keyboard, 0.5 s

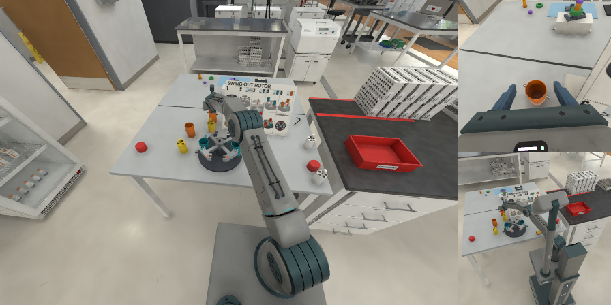R -111 569 857, -15 67 73, 98 1 19, 78. Base. Head 6 50. Camera 689, 0 77 64, 100 0 0

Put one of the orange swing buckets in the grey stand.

> f26 w9
